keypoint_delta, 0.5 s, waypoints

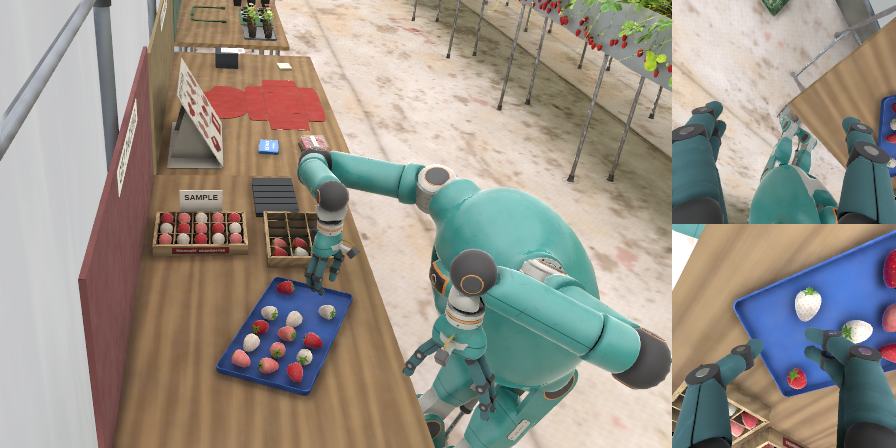R 55 953 1383, 1 100 1, -56 1 -83, 46, tips 0 -32 146, 12 31 147, -12 31 147. L 257 802 876, 0 100 0, -82 0 57, 126, tips 0 75 145, 12 -74 147, -12 -74 147. Camera 1027, 4 50 87, 100 -8 0

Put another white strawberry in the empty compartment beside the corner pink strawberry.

R514512453507501500491500501t500500500i500500500m500500500 L500500500501499500500499500
